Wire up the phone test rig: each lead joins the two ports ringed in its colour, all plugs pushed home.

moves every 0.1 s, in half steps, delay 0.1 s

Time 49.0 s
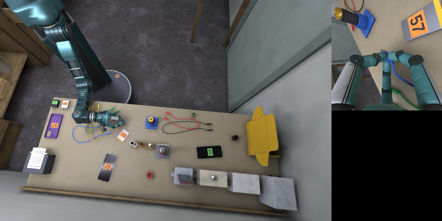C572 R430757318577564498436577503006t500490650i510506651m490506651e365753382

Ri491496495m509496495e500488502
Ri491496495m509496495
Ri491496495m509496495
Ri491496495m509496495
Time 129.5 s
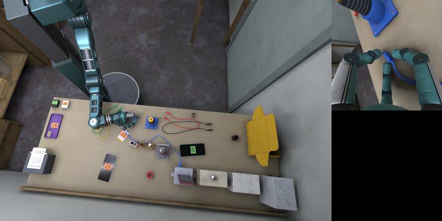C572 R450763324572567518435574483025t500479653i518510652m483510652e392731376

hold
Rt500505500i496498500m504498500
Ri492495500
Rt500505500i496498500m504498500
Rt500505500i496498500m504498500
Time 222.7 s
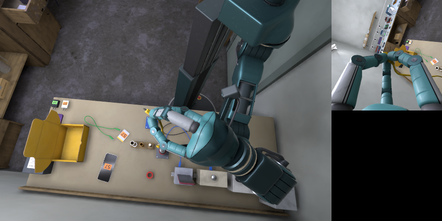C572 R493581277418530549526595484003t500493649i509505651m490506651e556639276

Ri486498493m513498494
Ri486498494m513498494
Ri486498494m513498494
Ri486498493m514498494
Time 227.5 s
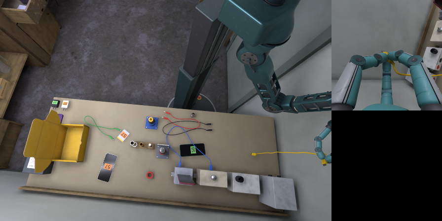C572 R629636256446534423520594527003t500493649i510506651m490506651e636690323

R523556517504488498500i488499495m511499495
R529582527506484496500i488498495m511499495
R527592533506486496500i487498494m512498495
R519594537506490496500i487498494m512498495
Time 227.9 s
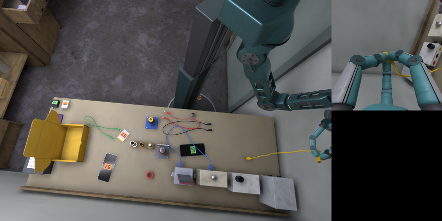C572 R633647259453536420520593531003t500493649i510506652m490506651e632697329

R513596540508494496500i488498494m512499495
R511596542510496494500i488498494m512498495
R510596544510498494500i488498494m512498494
R503596542510500494500i488498494m512498494
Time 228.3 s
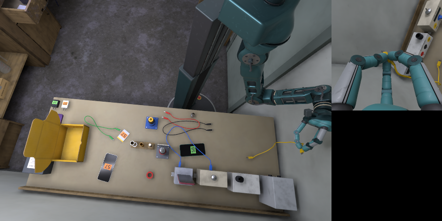C572 R637667267459542419521591536003t500493649i509505652m490506652e621706340

R499596540510500496500i488498494m512498494
R493596536510502496500i488499495m511499495
R487596530510504494500i488499495m511499495
R481594523512504494500i488499494m511499495
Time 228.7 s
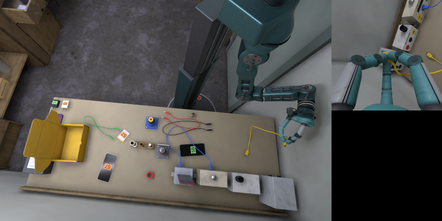C572 R637689276460548422524588542003t500493649i509505652m490506651e611711347

R475592517512504494500t500501500i487498494m512498495
R468592511510504494500i487498494m512498495
R462592503510504494500i488499495m512499495
R456588496510502496500i488498494m512498494
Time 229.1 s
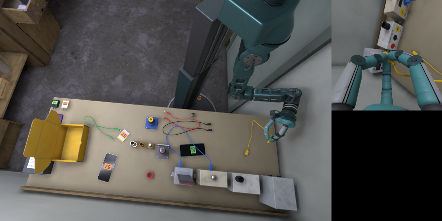C572 R632709280461556427529583547003t500493649i509505652m490506652e601714351

R450586488510502496500i487498494m512498494
R447586480508502494500i487498494m512498494
R445586476506502496500i488498494m511499495
R449582476506502496500i488498494m511499495
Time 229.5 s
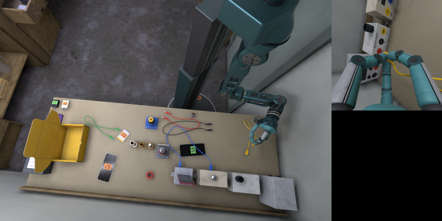C572 R621728278461562431533579552003t500493649i510506652m490506652e590716354

R453574476506502496500i488498494m512499495
R457566475506502498500i488498494m512498494
R461560475504500498500i488498494m512499494
R467552477502500498500i488498494m512499494
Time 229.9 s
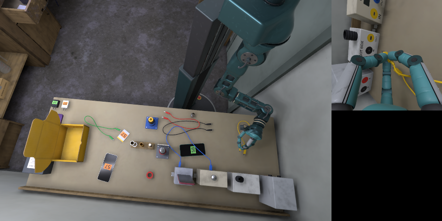C572 R611745272462566435536576555003t500493649i510505652m490506652e584716356

R471546481502500498500i488499494m511499495
R477538483i488499494m511499495
R484532487502500500500i488499494m511499495
R490526490i488498494m512499494
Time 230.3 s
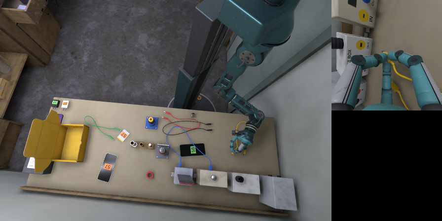C572 R604755268463567436537574556003t500493649i509505652m490506651e583716357

R494520494i488498494m512498494
R498512496i488498494m512499494
R498504498i488499494m511499495
Ri488499494m511499495
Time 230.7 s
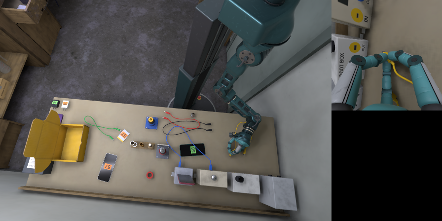C572 R603760266463567436537574556003t500493649i509505652m490506651e584716356

Ri488499494m512499495
Ri488498494m512499495
R500504500498500500500i488498494m512499495
R502508502496500502500i488498494m512498494
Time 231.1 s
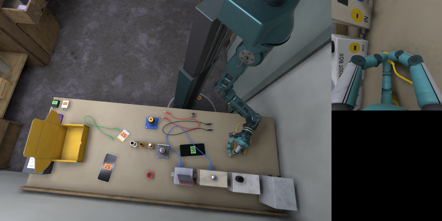C572 R602760266463567436537574556003t500493649i509505651m490506651e584716356

R502512502494500504500i488498494m512498494
R500512502494500506500i489497495m511497495
R500508502496498504500i494499498m505499498
Rt500499500i500500499m500500501
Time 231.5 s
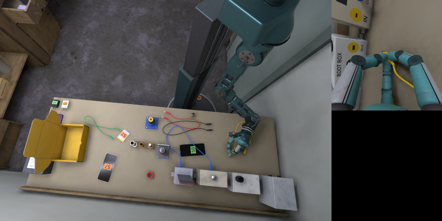C572 R602762266461564434535577554003t500493649i509505651m490506651e585716355

R500502502500500500500i501500500m499501500
Rt500498500i501501499m499501499
R500500500t500497500i501501500m498501499
Rt500496501i503502500m497502500
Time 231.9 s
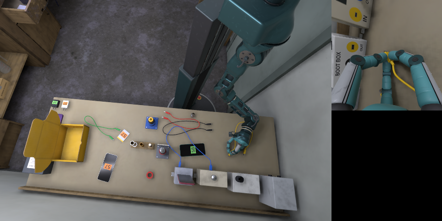C572 R603763267461563433534578553007t500492649i511506652m488507652e585716355

Rt500491502i506503501m494504501
Rt500491502m495503501
Rt500492502i504502501
Ri502501500
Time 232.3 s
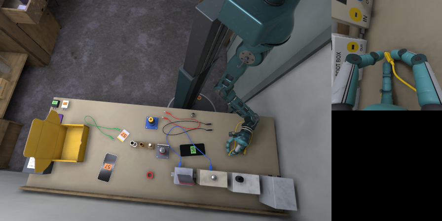C572 R603763267461563433534577553020t500483651i516509652m483510652e585716355

hold
hold
R500502500502498500500t500499500
R498504502506494500500
R498504504508494498500
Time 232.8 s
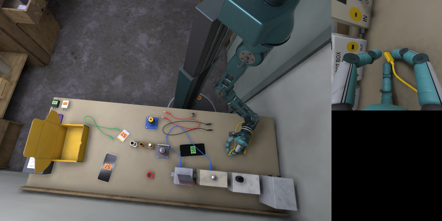C572 R603763267461564433534577554025t500479652i518510652m482510652e585716356

R498504504506494498500i501501500
R498504502504496500500
Ri502501501
Ri502501501m498501501
